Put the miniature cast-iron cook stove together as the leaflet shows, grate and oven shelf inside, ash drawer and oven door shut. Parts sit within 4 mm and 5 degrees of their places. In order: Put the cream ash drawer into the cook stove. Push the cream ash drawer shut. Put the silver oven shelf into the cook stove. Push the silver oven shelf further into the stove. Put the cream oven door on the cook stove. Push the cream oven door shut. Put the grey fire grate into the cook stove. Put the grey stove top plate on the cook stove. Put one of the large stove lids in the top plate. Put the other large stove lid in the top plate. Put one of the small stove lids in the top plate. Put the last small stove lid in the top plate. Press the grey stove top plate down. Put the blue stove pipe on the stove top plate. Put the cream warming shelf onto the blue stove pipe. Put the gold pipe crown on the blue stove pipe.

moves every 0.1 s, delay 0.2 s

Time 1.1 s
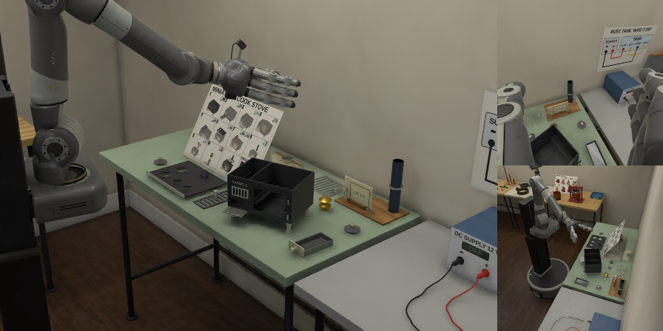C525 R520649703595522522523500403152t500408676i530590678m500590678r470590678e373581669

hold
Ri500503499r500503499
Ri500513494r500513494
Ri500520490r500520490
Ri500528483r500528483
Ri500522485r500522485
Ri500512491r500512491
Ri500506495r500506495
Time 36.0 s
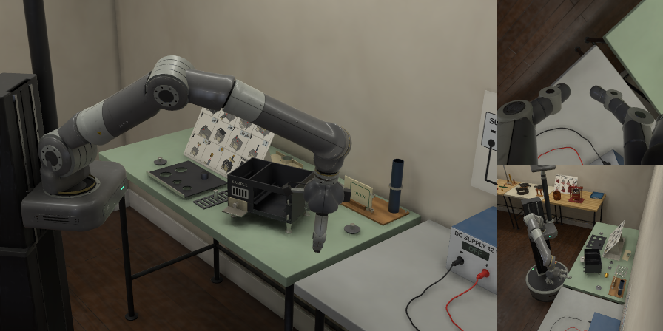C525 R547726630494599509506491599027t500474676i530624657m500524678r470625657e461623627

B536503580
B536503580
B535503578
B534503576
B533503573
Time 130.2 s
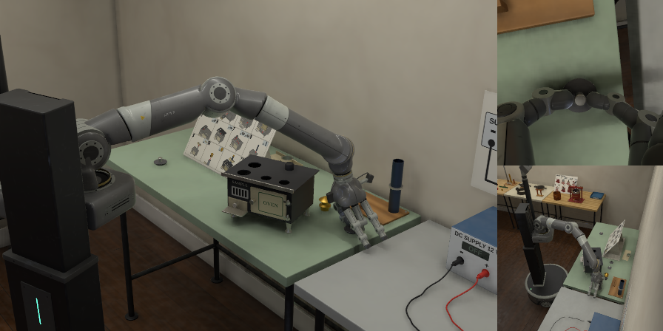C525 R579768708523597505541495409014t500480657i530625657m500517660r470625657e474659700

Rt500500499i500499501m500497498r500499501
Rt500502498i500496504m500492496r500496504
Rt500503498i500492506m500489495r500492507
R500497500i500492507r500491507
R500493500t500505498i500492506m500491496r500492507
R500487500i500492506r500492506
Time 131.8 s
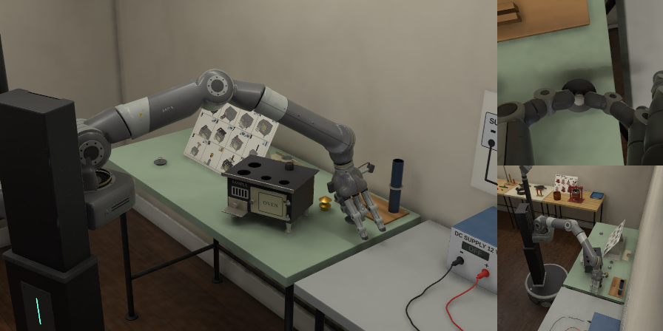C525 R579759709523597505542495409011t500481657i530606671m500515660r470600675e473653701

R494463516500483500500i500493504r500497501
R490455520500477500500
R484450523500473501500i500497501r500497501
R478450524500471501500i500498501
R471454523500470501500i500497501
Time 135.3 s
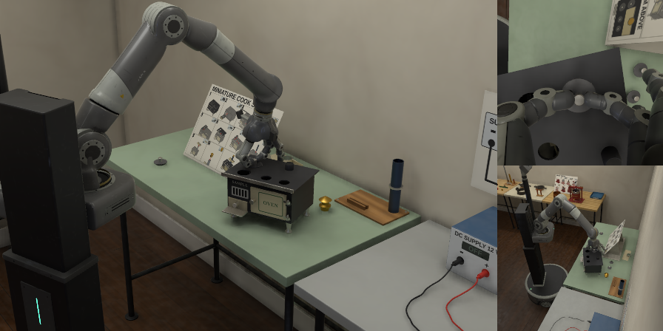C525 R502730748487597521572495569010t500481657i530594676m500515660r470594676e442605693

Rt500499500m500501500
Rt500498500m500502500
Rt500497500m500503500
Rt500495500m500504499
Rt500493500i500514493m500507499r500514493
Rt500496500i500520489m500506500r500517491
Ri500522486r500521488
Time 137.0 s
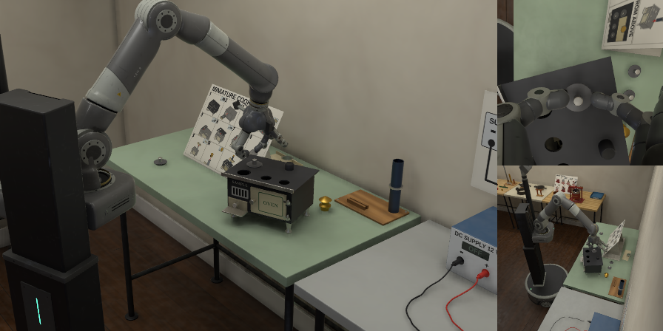C525 R498723753489597521575495566027t500474658i530618663m500524660r470621660e435601695

R459511541500511497500i500507494r500503497
R458512542501512497500
R458514541502512497500i500503497
R457515541503512498500i500503497
R458516542504512498500r500503497
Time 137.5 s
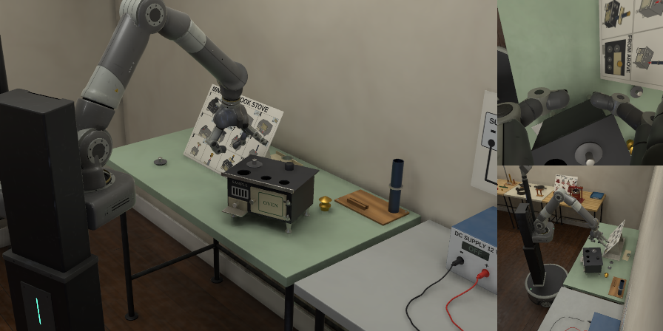C525 R477728774498598521587491549027t500474658i530623659m500524660r470621660e423600705

R458517541504511498500i500505496
R458518541505511499500
R459518541506511500500i500503497r500503497
R459519540507511500500
R459519540507511500500r500503497
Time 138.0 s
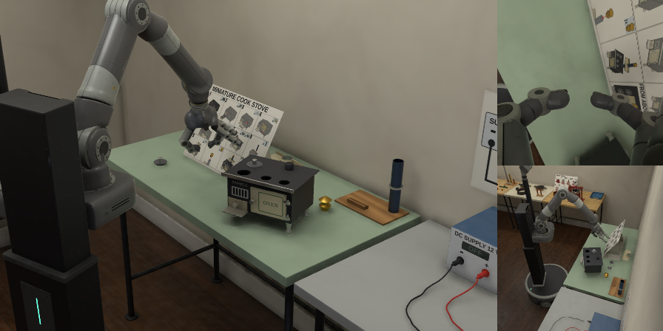C525 R452739800506596529596486525027t500474658i530625657m500524660r470619662e410605719

R459519541507511501500r500503497
R460519541508510502500r500506494
R459519540509510503500
R460518539509510504500
R462516538508509504500
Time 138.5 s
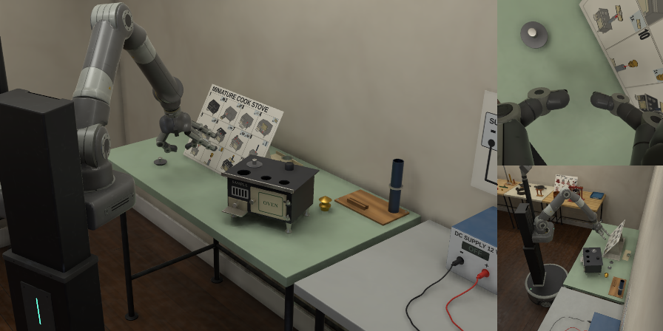C525 R432748820510592538599487506027t500474658i530625656m500524660r470618663e396615732

R467514534508508504500
R475511525507506504500
R484507517505504503500
R493503509
hold
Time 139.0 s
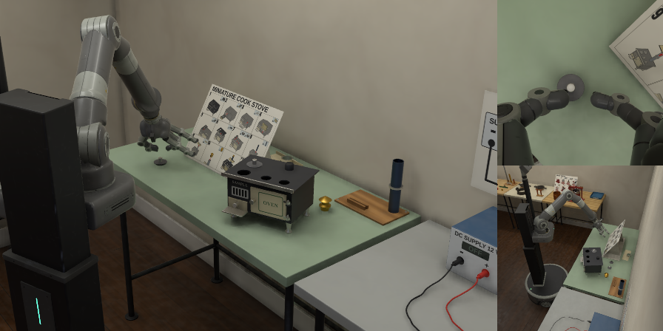C525 R415756838510587548599495489027t500474658i530625656m500524660r470619662e388624740

hold
hold
hold
hold
R501508500
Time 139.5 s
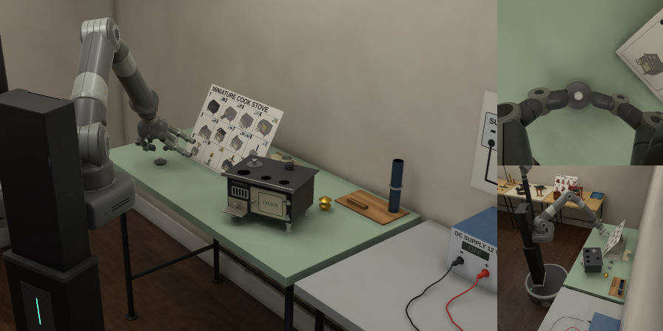C525 R413757840510587549599495488027t500474658i530625656m500524660r470619662e388625740

R501517501
R501520502
R500518501
R500515500
R501512500
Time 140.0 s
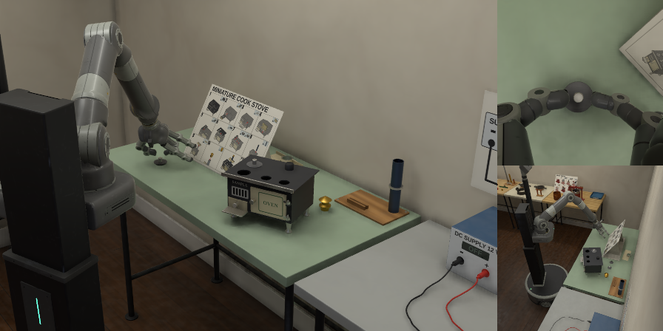C525 R414763840510587549599495488027t500474658i530625656m500524660r470619662e391630743

R500507500
hold
hold
hold
Rt500504500m500495500
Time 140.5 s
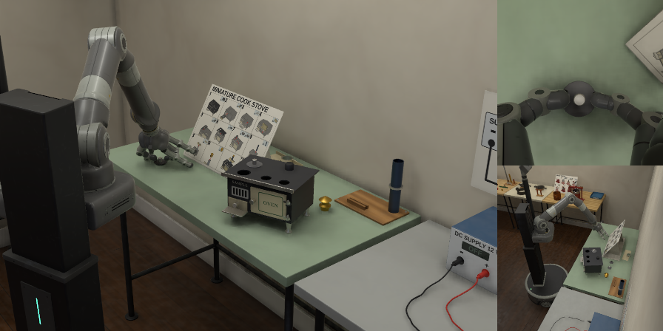C525 R414767840510586549599495488026t500474657i530625656m500524660r470619662e392632745

hold
Rm500495500
Rt500503500m500495500r500506495
Rm500495500
Rt500503500m500495500
Rt500503501m500501500
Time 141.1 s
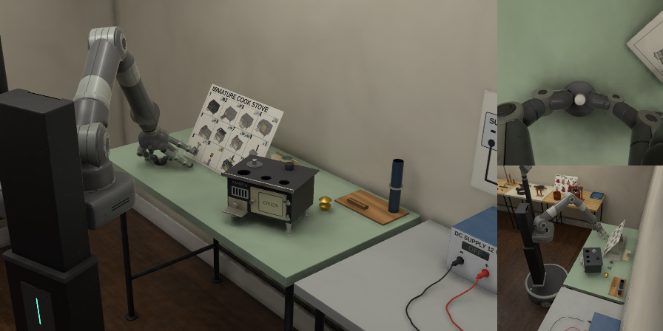C525 R414767840510587549599495488015t500479657i530625656m500517660r470622659e392632745

Rt500504501m500501500
Rt500500499i500499501m500497499
Rt500501498i500494505m500491496r500497503
Rt500503497i500493506m500488494r500492506
Ri500493506m500490495r500491508
R500499500t500503499i500492506m500494497r500492506
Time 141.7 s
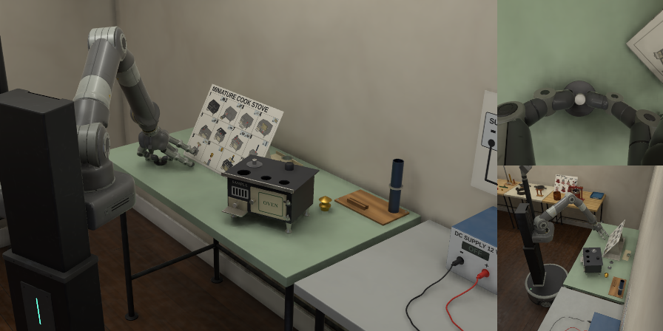C525 R414768840510587549599495488012t500480657i530622659m500515660r470623658e392632745

R500496500i500492506m500495498r500492506
R500491500i500492506m500494498r500492506
R499485500t500504499i500492505m500493497r500492505
R500482500t500502499i500492505m500495498r500492505
R500483500i500493504m500496498
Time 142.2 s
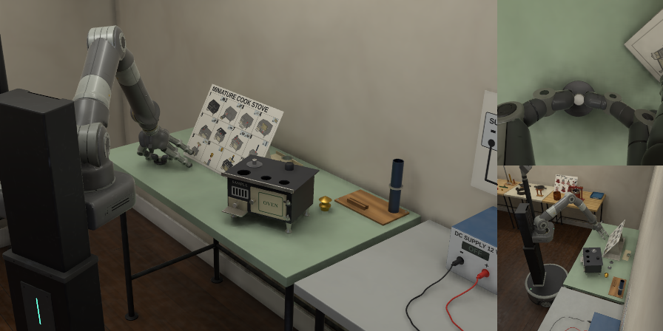C525 R414765840510587549599495488011t500480657i530611668m500515660r470611668e391630743

R501487500i500494503m500495498r500494504
Rt500503499i500494503m500494497r500494503
Rt500504498i500494503m500493496
Ri500494503m500492496
Rt500505497r500496502
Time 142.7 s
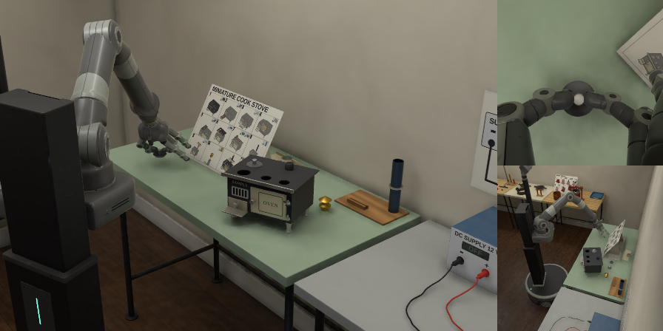C525 R414759840510587549599495488011t500480657i530600674m500514660r470601674e389626741

R504498495500501500500m500491495r500495502
R512495485500503500500t500506497m500490495
R521490473500506500500t500506498i500499500
R529486463500508500500
R531482456500509500500
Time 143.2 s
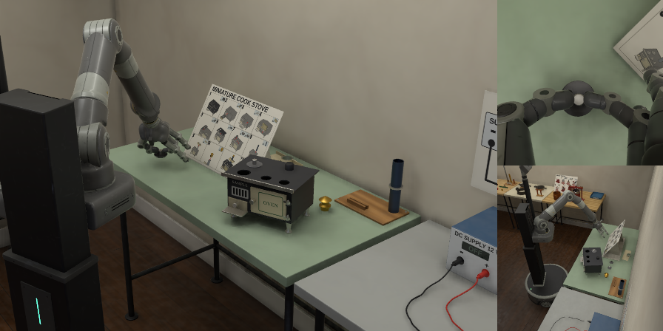C525 R417758836512586549599495485010t500480657i530596676m500514660r470595676e392622738

R532478452500510500500
R531475450500509500500
R530474450500509500500
R529472450499510501500
R527471450499509501500
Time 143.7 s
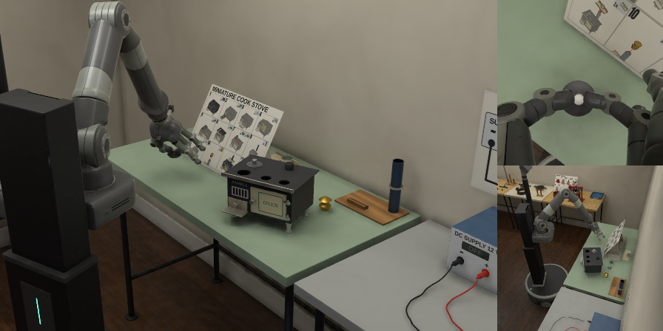C525 R434746810520586547595495468010t500480657i530595676m500514660r470595676e401605722

R526471449499509500500
R527471449499510500500
R527471450499510500500
R527472450499510500500
R529474450499511500500
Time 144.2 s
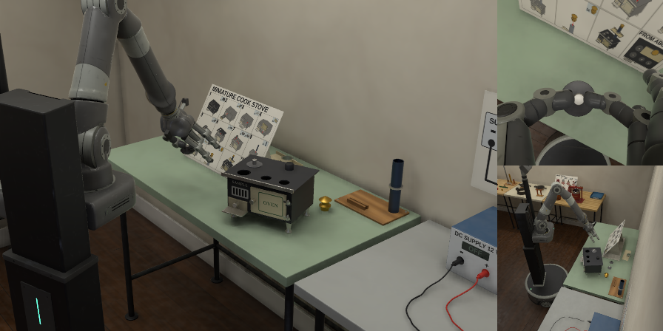C525 R448730783527586543588496452010t500480657i530595676m500514660r470595676e398590700

R530477451500511499500
R532481452500512499500
R537485452499514500500
R541492455499515500500e501498490
R543501460499515500500
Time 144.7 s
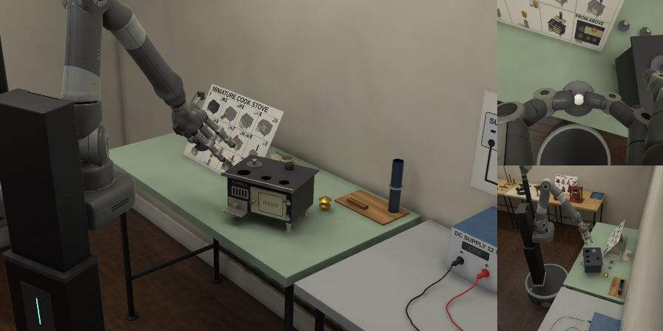C525 R465717755536586537575497434010t500480657i530595676m500514660r470595676e392584683

R543508465499515499500
R534512477499512499500
R526513486499509499500
R524513488499508499500
R522513490500507500500
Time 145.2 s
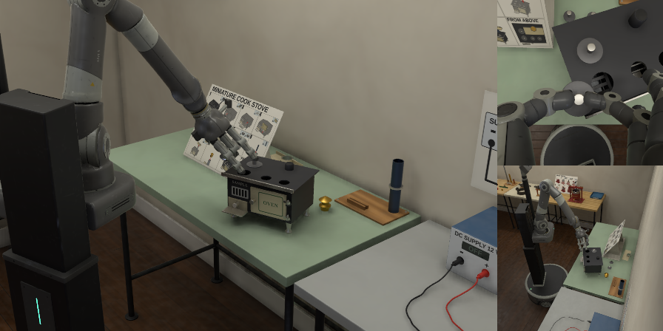C525 R485719737544586526557496418010t500481657i530595676m500514660r470595676e400585687

R520514492500506500500
R514511495500505500500
R506504498
R500500499500500499500
hold
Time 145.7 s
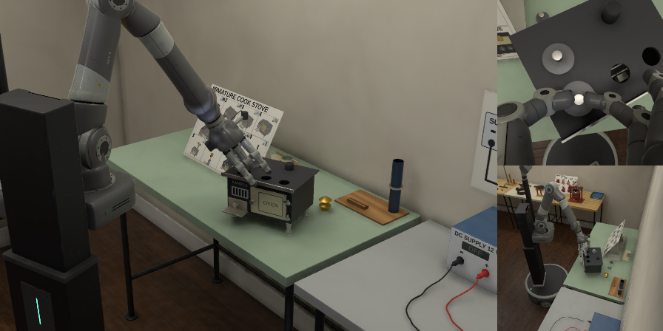C525 R495726732546586521547496412010t500481657i530595676m500514660r470595676e408589692

hold
R501500501
R501501501
R501504501
R500505500
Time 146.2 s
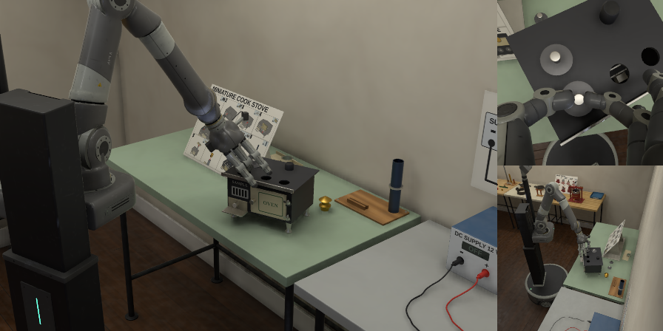C525 R495726732547586521547495412010t500481657i530595676m500514660r470595676e408589692

R500506500
R500506500
hold
hold
R499500499
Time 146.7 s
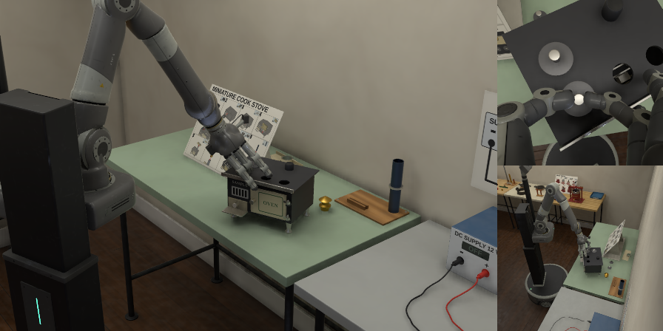C525 R495729733547586521547495412010t500481657i530595676m500514660r470595676e411589692

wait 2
R500500500t500505498m500493497
Rt500502499m500497499
Rt500499500m500501500
Rt500498500m500502500
Rt500496500m500503500
Rt500495500m500504499
Rt500493500i500514493m500508499r500514493
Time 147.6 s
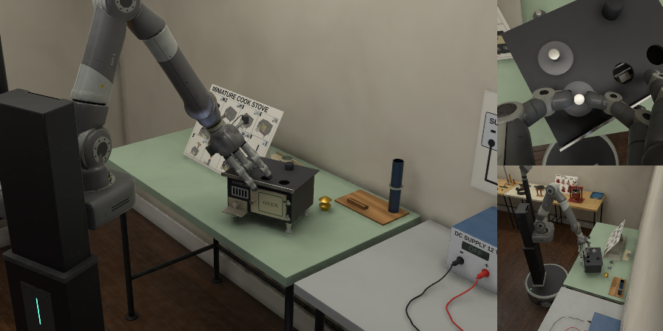C525 R495729733547586521547495412014t500479658i530595676m500516661r470595676e411589692

Rt500494501i500517491r500520489
Rt500495501i500517490r500522486
Rt500496501i500516489r500516489
R500499500i500514490r500511491
R500491500i500510492
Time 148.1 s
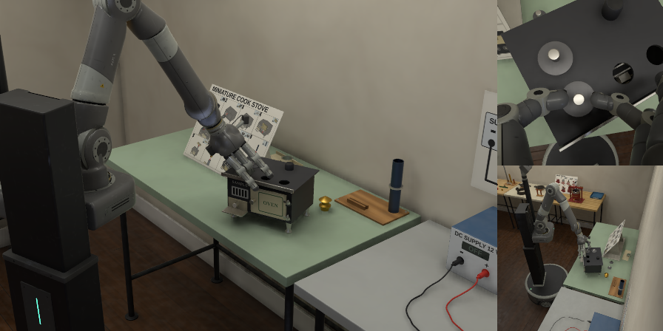C525 R495729732547586521547495412029t500472658i530614665m500524660r470618663e411589692

R500483501t500501500r500503497
R501482506499498500500t500503500i500502498r500502498
R503485511497495501500i500504496
R508490521495491502500e490506519
R511494530493487502500e499511526
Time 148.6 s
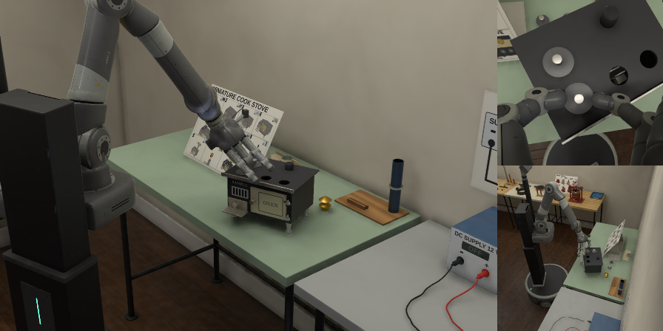C525 R496722735546586521551494414029t500472658i530622660m500524660r470624657e404588693

R519496539491481503500t500501500
R527497545489477504500
R536500545489474504500
R541504542491473504500
R545509533493473504500
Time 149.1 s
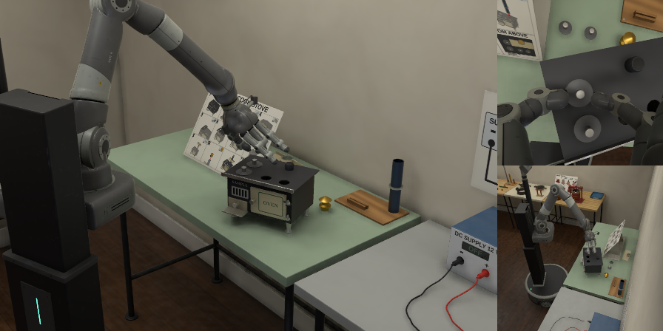C525 R506720754534592520576485436028t500473658i530622660m500524660r470624657e412598709

R547513526495474504500
R546519520496474504500
R545524515497474504500
R541532510498474504500
R536540504500473504500
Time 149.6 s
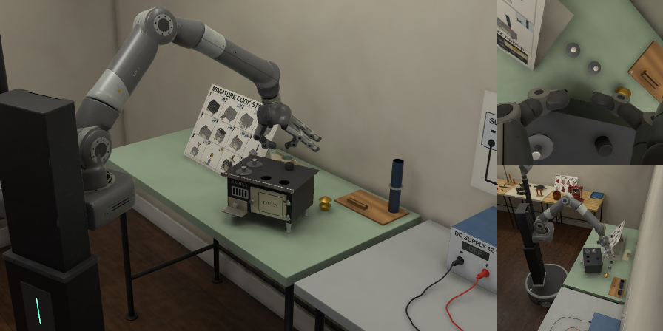C525 R532729770514597519599488489028t500474658i530622660m500524660r470624657e442620716

R527546500501474503500
R517547496502476503500
R508541496502481502500
R503530496502487501500
R500518498502492501500
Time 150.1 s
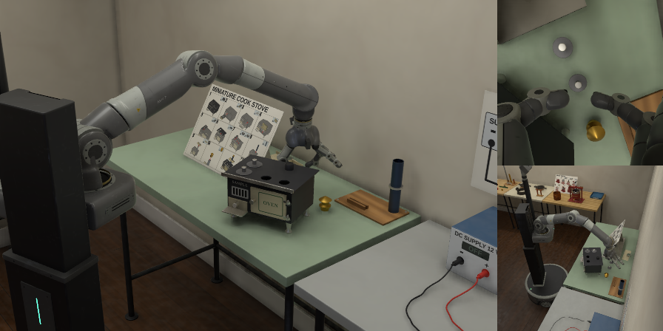C525 R543750770498598521595495531028t500474658i530622660m500524660r470624657e464648713

hold
hold
hold
hold
R500509500
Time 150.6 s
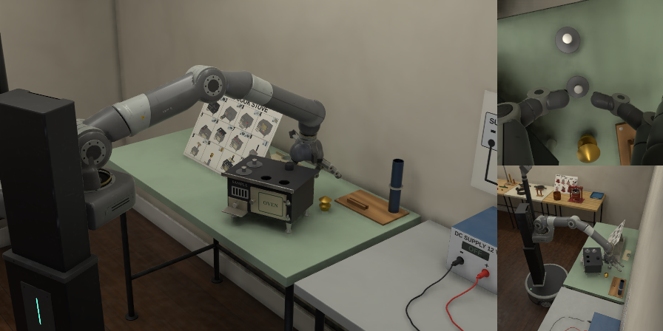C525 R544757770495597522591495541028t500474658i530622660m500524660r470624657e466652712

R500517501
R500520501
R500518501500500499500
R500516500
R499513500
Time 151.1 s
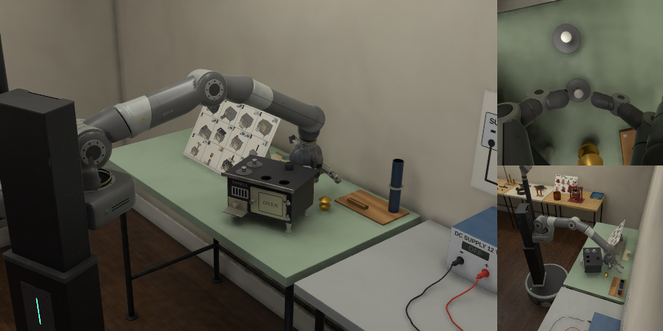C525 R544764770495597522591495541028t500474658i530622660m500524660r470624657e467657712

R500507500
hold
hold
Rt500503500i500503497m500496500
Rt500504500
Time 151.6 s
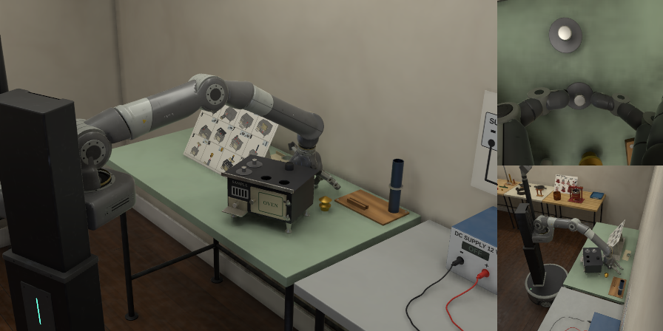C525 R543768770496597522591495541027t500474658i530622660m500524660r470624657e467659712

R500501500m500496500
Rt500503500m500495500
Rt500503500
Rm500496500
Rt500503500m500495500
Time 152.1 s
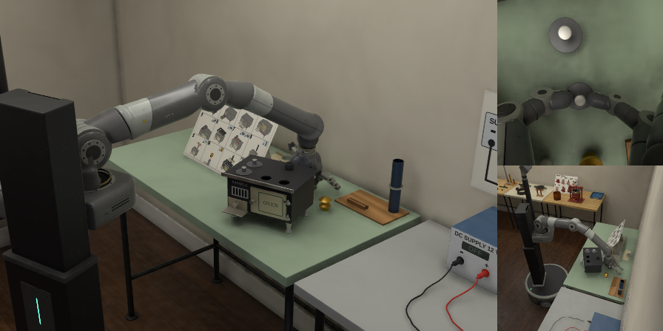C525 R543768770496597522591495541016t500479657i530621660m500518660r470624657e467659712

Rt500503500m500500501
Rt500504500m500501500
Rt500500499i500503497m500497498r500499501
Rt500502499i500499500m500492496r500495504
Rt500503498i500495504m500488495r500493506
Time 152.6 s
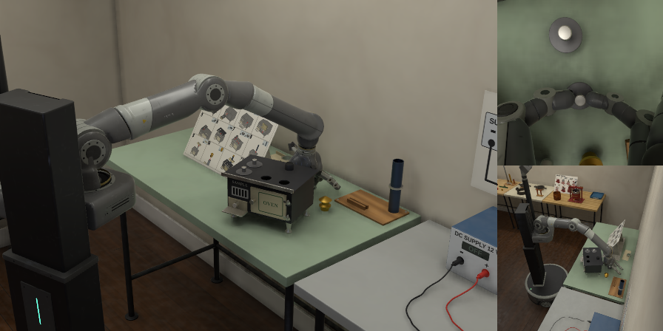C525 R543768770496597522591495541013t500481658i530621660m500518660r470624657e467659712

R500500500i500493505m500490495r500492506
R500497500t500505498i500495504r500492506
R500494500i500497502m500491496r500492506
R500488500i500499500r500492505
R500483500i500499501r500492505
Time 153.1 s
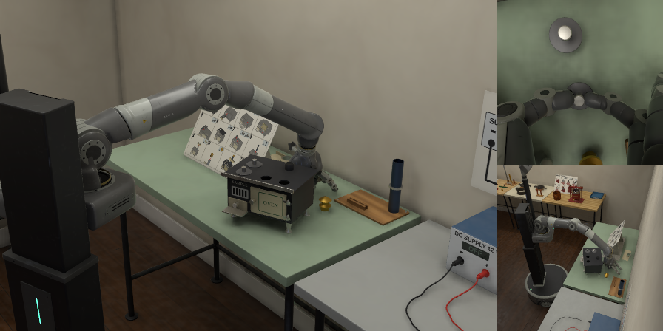C525 R544767770496597522591495541011t500481658i530610669m500515659r470613666e467658712

R500482500i500496502r500492505
R500485500i500494503r500492505
R500491500i500496502r500492504
Ri500495503r500491504
Ri500494503r500493503
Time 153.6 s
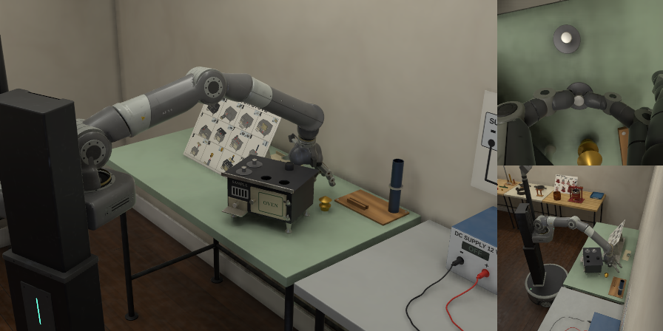C525 R544759770496597523591494541011t500481658i530603672m500514659r470601673e466653712

hold
R501498500
R503488499500506500500i500497501
R505477498500513500500
R505463496500520501500
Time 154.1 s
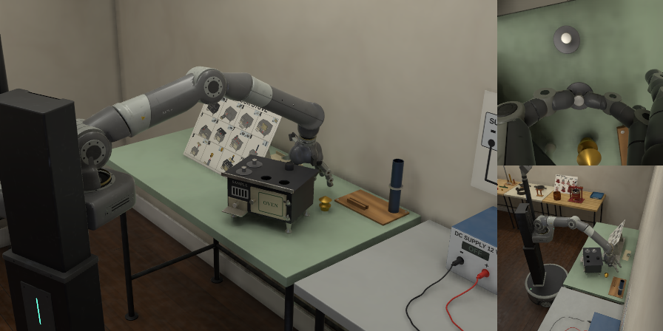C525 R544758770497597522593495537011t500481658i530597675m500514659r470595676e466652712

R504454491500525501500
R499448487500528501500
R492447482500529501500
R486450478500530501500e464452500
R481455474499530501500
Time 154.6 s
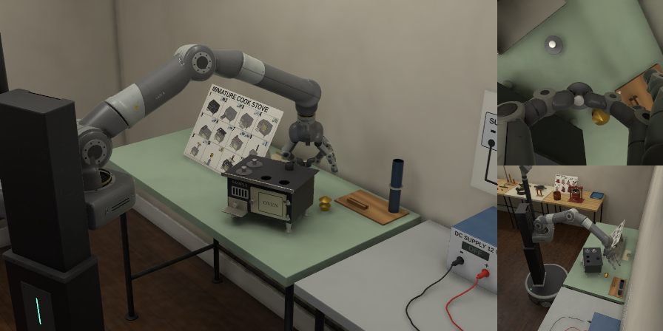C525 R545733764506597523599496490011t500481658i530596676m500514659r470595676e456631711

R477462471499530501500
R474469469500530501500
R471478467500530501500
R470486467499530501500
R471496467499530501500
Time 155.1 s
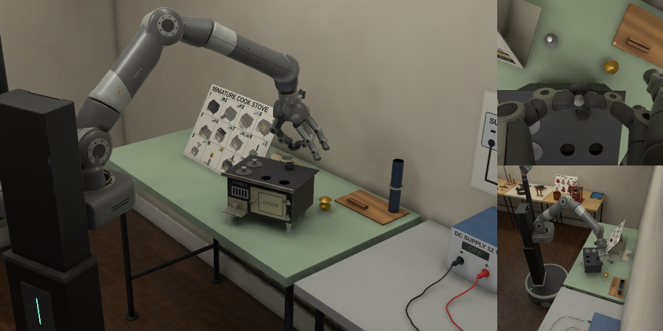C525 R532714748517597517578498437011t500481658i530596676m500514659r470595676e433608709

R473504467499530501500
R475512468499530501500
R477518470499530501500
R480523474500528501500
R484524477500525501500
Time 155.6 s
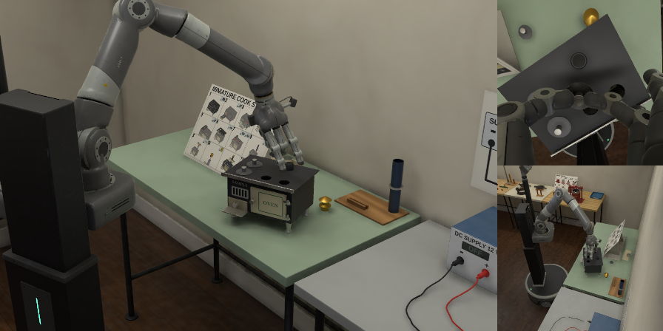C525 R516718729523597505525499403011t500481658i530596676m500514659r470595676e417600710

R489521483499519500500t500506497i500499500m500492497
R493515489499512500500
R496508495499506500500
hold
hold
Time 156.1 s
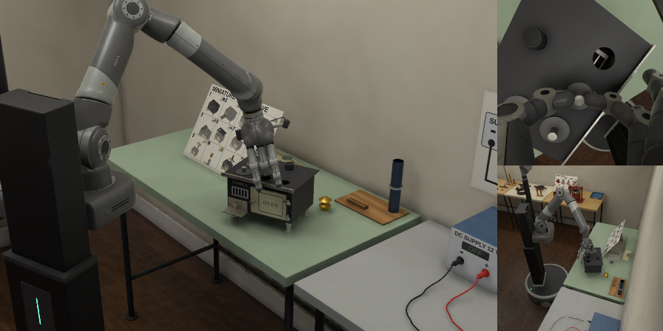C525 R512726722523597499499500400011t500481658i530594676m500515660r470595676e414603715

R500499500
hold
R500501500
R501503500
R501504499
R500505499
R499506500
